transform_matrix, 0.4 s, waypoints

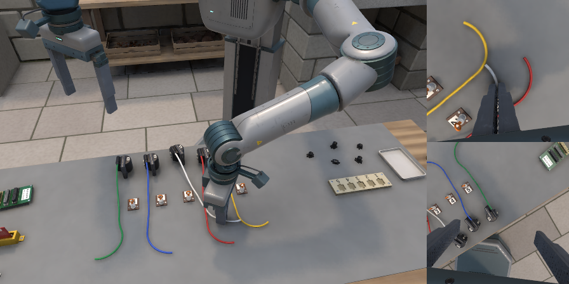R 721 -40 1093, 0 0 -100, 0 -100 0, 128. L 691 306 834, 0 0 -100, 98 20 0, 3. Camera 1080 514 1498, -63 -38 -68, -52 85 1
right matrix: 1.000 0.001 -0.002 0.721 0.001 -1.000 -0.002 -0.040 -0.002 0.002 -1.000 1.093; gripper: 0.128
left matrix: -0.203 0.979 0.000 0.691 0.979 0.203 0.000 0.306 0.000 0.000 -1.000 0.834; gripper: 0.003

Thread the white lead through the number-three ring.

right matrix: 1.000 0.001 -0.001 0.721 0.001 -1.000 -0.001 -0.040 -0.001 0.001 -1.000 1.093
left matrix: -0.141 0.990 -0.002 0.691 0.990 0.141 -0.001 0.300 -0.001 -0.002 -1.000 0.854; gripper: 0.000
